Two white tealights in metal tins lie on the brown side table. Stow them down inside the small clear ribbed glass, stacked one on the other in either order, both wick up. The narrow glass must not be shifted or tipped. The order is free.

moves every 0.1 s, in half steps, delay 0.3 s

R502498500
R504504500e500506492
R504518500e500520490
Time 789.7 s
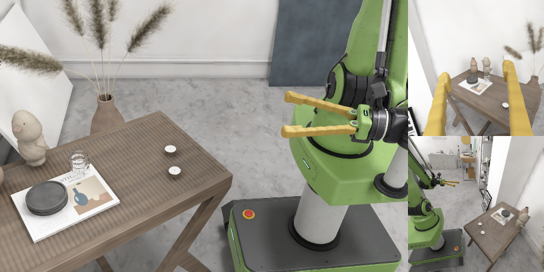C538 R550610414402507520519487597096e619504480

R502532500e500534490
R502538500e500540494
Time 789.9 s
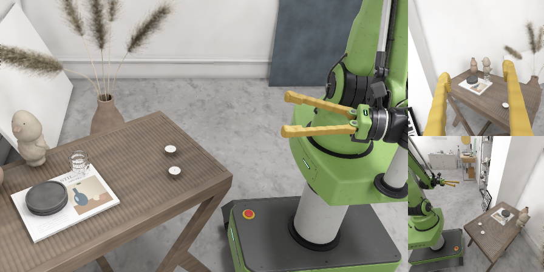C538 R550610414402507520519487597096e619504481

R504532500e500534494
R504516500e500520494
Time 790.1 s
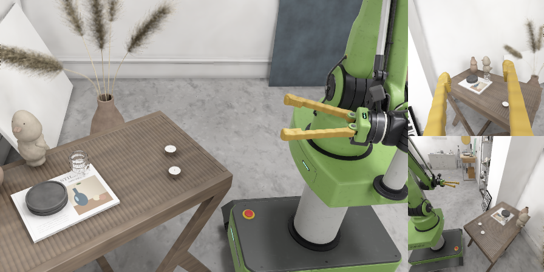C538 R550614414402507520519487597096e619507480

Re500506494
hold
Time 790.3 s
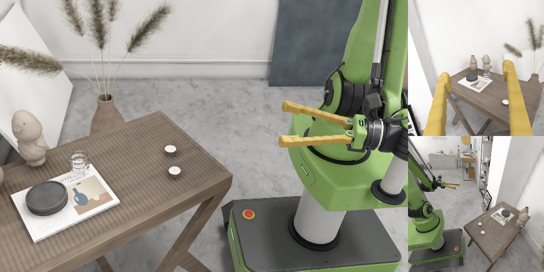C538 R550618414402507520519487597096e619511480

hold
hold
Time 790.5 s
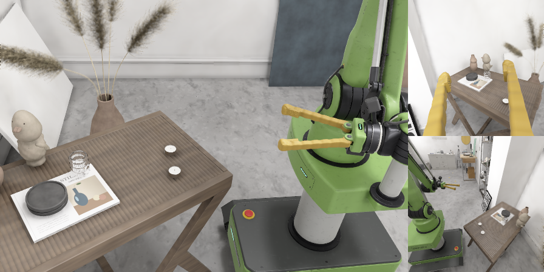C538 R550618414402507520519487597096e619512481

R488502512498502498468
R473504529496506496500
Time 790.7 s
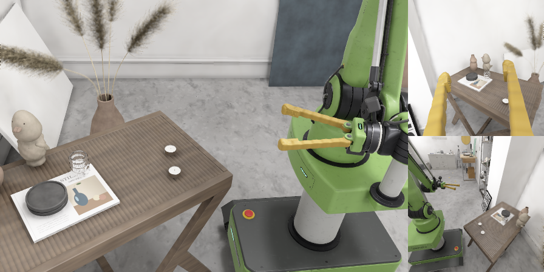C538 R550618414402507520519487597096e619512481

R458510552492512494500
R446516564488516494500
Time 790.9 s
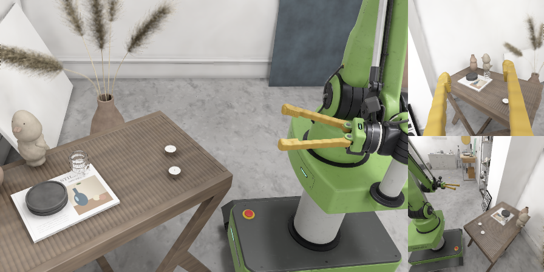C538 R549619414402507521520487597096e619512482

R441522576486518492500
R443526578486520490500
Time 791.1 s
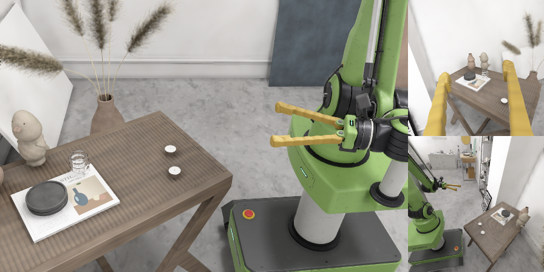C538 R544620419404510525524489597090e620512486

R449530582484522489500
R451536578484524487500
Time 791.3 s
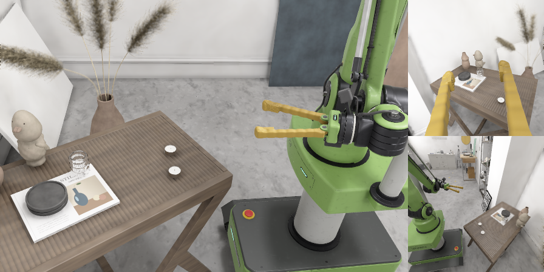C538 R537622427406514531530494595074e621513489

R455540580482526487500
R457544578482526487500
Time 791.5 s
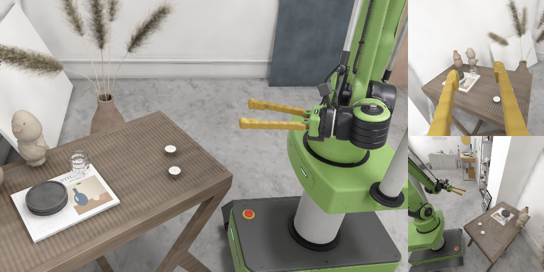C538 R530626436409520537537497593064e623513492

R463548577482528487500
R466552571480528487500
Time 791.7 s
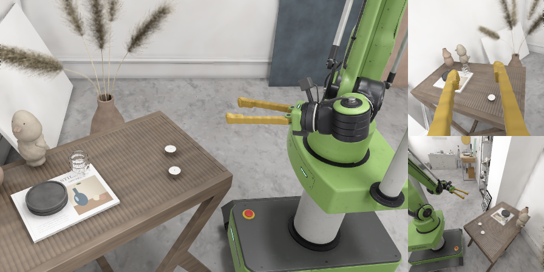C538 R526629442413526542544500590064e624513492

R470556567479528485500
R474558565479530485500
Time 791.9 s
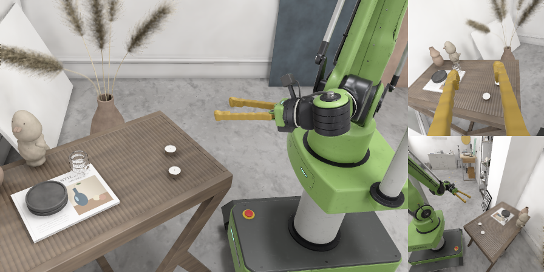C538 R520636453421535550555504584064e625513489

R474558557479530485500
R478558553479530485500
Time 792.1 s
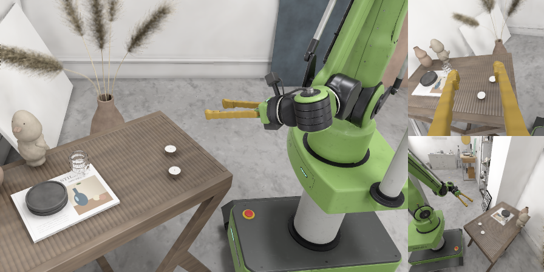C538 R516642461428543555563507577064e623512485

R480560549480530487500
R481562543480530487500
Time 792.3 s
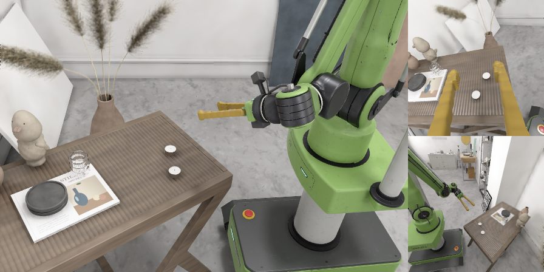C538 R513647465435549558570509571064e622512483

R479562537479530485500
R479564535479530485500
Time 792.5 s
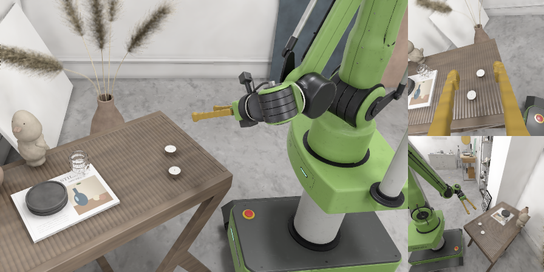C538 R510655472446558561579510560064e613512477

R477566531479528485500
R475566527479528485500
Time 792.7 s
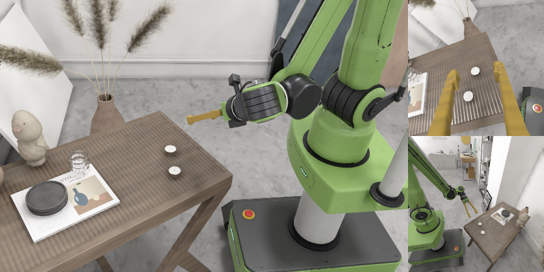C538 R508663477457566562586510550064e606513473

R469568523479530485500
R461572521479530485500
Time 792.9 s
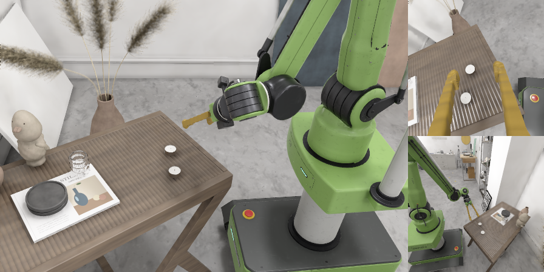C538 R505670480467573560591508540064e597515470

R453570522482524487500
R447562522486518490500
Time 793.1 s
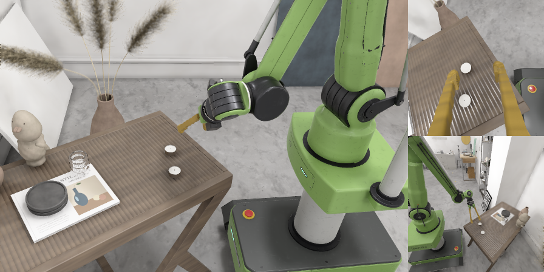C538 R501678483478579558595505529064e586517469

R451544520492512494500
R465526515
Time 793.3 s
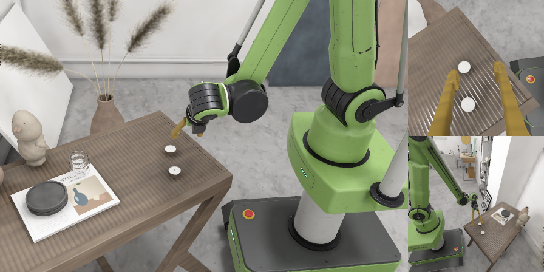C538 R498684485486583555598503522064e580519468

R480510509
hold
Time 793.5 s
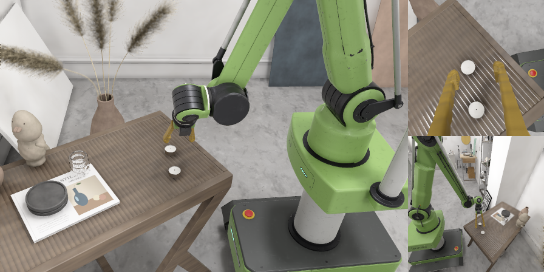C538 R490692488492586551599500515064e565525469

hold
hold
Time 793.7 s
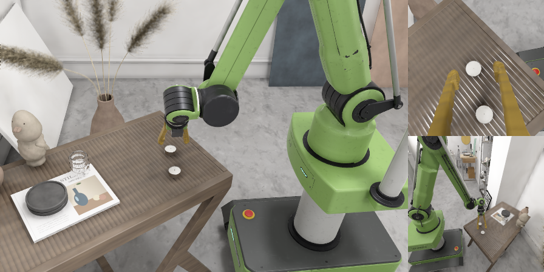C538 R488693489493586551599500514064e563526469

hold
hold
R502496500
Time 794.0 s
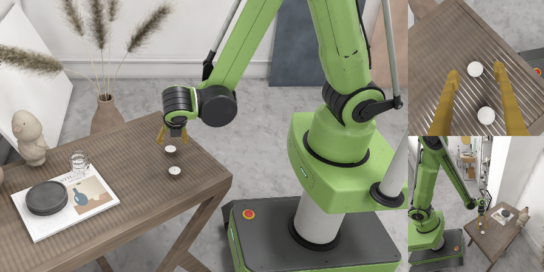C538 R488693489493586551599500514064e562526469

hold
hold
R500500502
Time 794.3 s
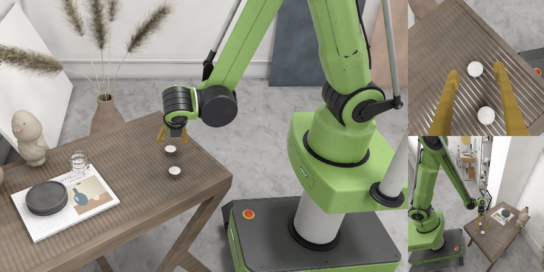C538 R488693489493586551599500515064e563526469

R498510508
R496522514
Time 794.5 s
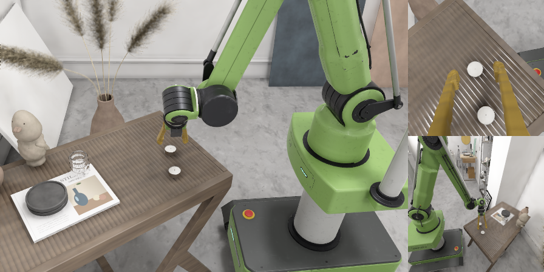C538 R488693489493586551599500515064e563526469

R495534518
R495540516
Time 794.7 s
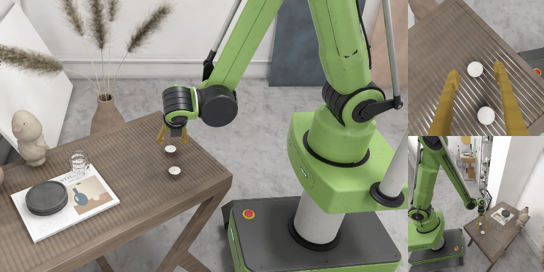C538 R488694489493586551599500515064e561527469

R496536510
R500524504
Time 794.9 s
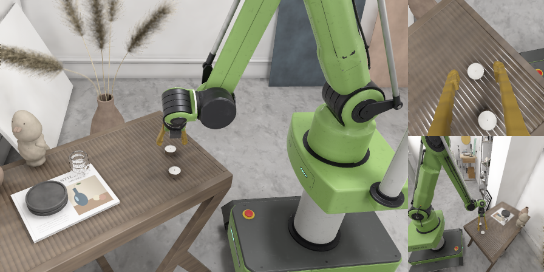C538 R487698491493586551599500515064e557529469

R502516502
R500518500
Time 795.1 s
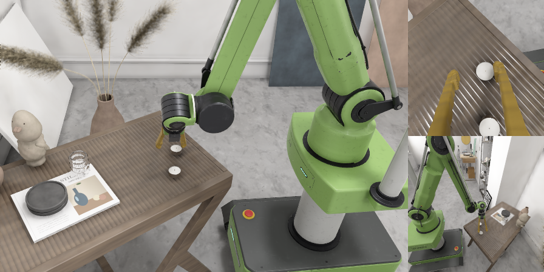C538 R486702493492586551599500515064e552532469

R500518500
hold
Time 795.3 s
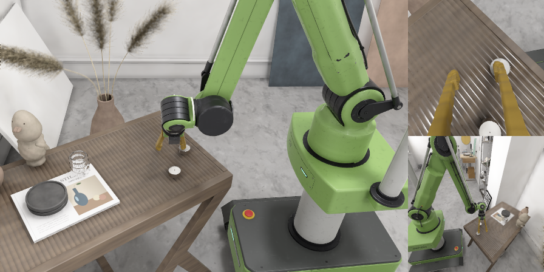C538 R486703493493586551599499515064e551533469

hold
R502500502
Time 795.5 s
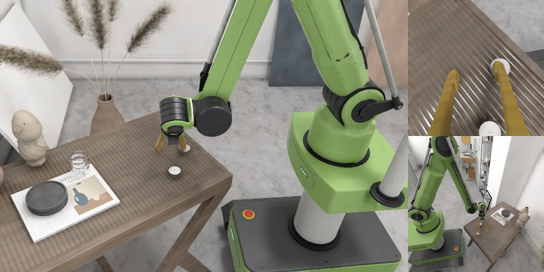C538 R486703493494585552599497515064e550533469

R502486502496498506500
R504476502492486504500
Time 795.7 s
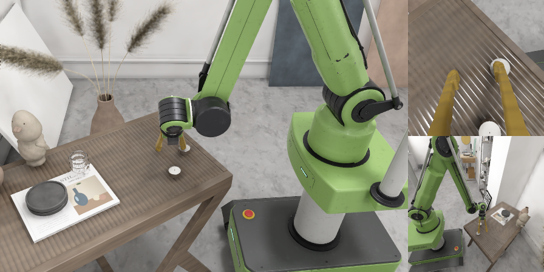C538 R486703493495585552599497515064e550534469

R504474500488474498500
R508476500486468494500
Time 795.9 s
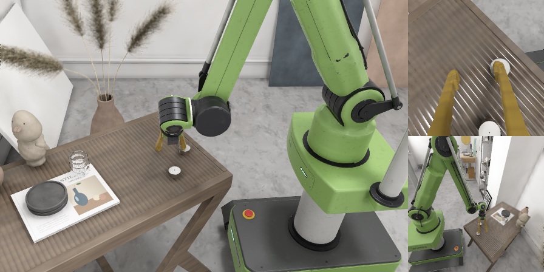C538 R487702493494586551599498516064e552532469

R510482500486466492500
R512484500486466492500
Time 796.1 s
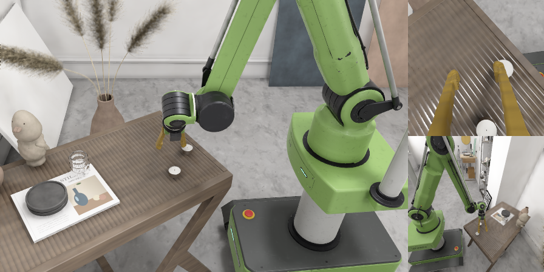C538 R487700493490588547597497525064e557529471

R512488500486466492500
R514490502488466492500
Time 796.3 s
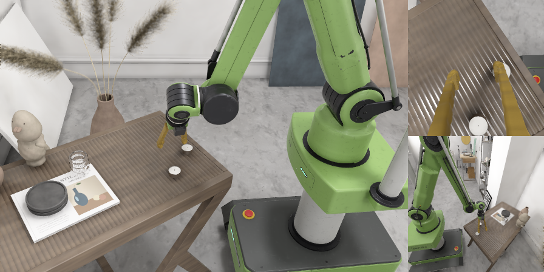C538 R488698493488591540593496537064e562526474

R514494502488466492500
R516496501486466492500
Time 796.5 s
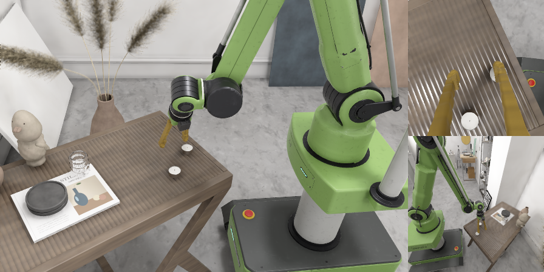C538 R489697493486593534587495549064e566524476

R516496501486466492500
R516496501486466490500
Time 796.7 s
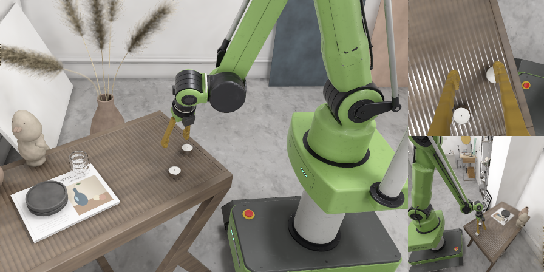C538 R491696493485595528580495560064e569523478

R516498501486466490500
R520498503486466492500
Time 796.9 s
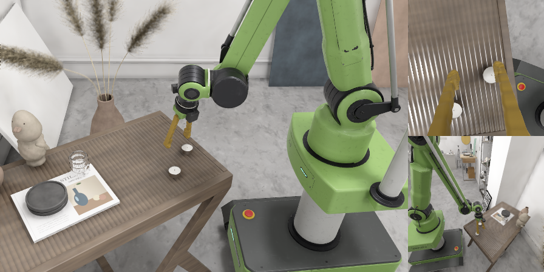C538 R492696493485597521571496570064e572522480

R522498501488468492500
R520502501488470492500
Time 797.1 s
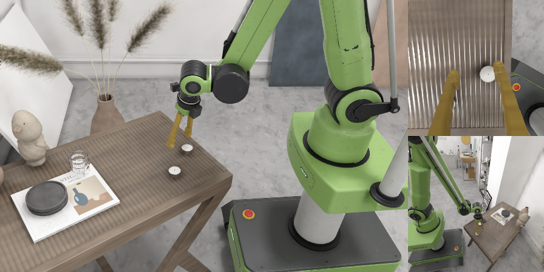C538 R494696493487598514562497579064e573521482

R516506501488472492500
R510504502492482494500
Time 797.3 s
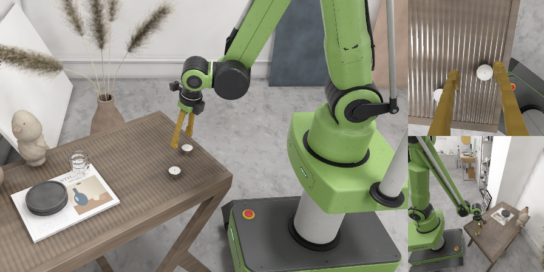C538 R496696494488599508551499586064e574521484

R504500502498494498500
hold
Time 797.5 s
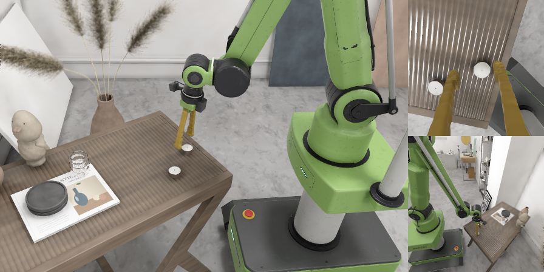C538 R498697494491600502542502591064e574521486

R502498500
R502500500
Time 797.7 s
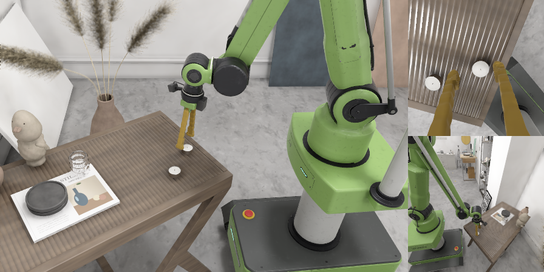C538 R498697494492600500539503592064e573521486

R508512506
R514524510
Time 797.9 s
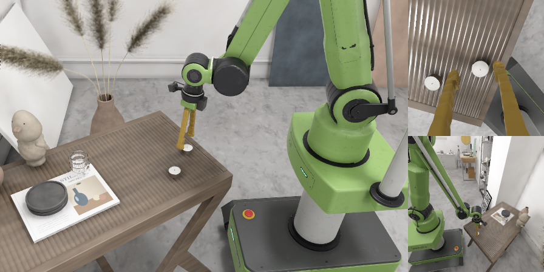C538 R498697494492600501539503592064e573521486

R510530508
R506528504
